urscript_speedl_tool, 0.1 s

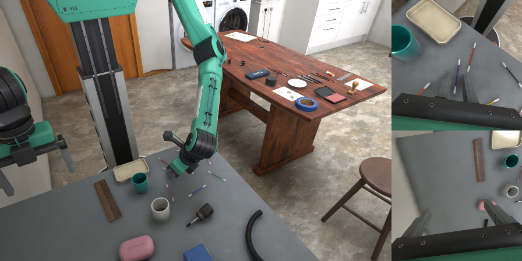R -339 408 373, 0 100 0, 84 0 54, 110. L -84 635 610, -47 83 30, 54 0 84, 22. Camera 650, 0 60 80, 100 1 0

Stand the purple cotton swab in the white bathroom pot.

speedl(in_tool([0.000, 0.000, 0.000, 0.00, 0.00, 0.00]), a=5) # right
rq_move(0) # right
speedl(in_tool([0.000, 0.000, 0.000, 0.00, 0.00, 0.00]), a=5) # left
rq_move(254) # left
